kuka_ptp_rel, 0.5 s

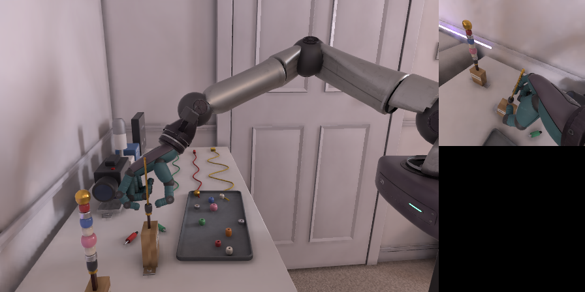R joints 49 71 69 87 -50 29 12, 650 45 112, -10 41 -91, 97 25 0, 16, tips 18 25 106, 17 69 107, 6 43 74, -10 41 64, -21 39 58. Torso joints 626. Base. Camera 507 572 401, 1 -96 -28, -100 -1 0

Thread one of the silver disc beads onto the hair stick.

PTP_REL {A1 1.47, A2 0.36, A3 0.41, A4 -0.99, A5 0.56, A6 1.12, A7 -1.47}
GRIP(12.2)
SET_thumb({thumb_x 0.1, thumb_y 1.9, thumb_z -0.4})
SET_index({index_x 0.5, index_y -2.9, index_z -0.5})
SET_ring({ring_x 0.1, ring_y -1.0, ring_z 1.9})
SET_little({little_x -0.6, little_y 1.0, little_z 1.4})
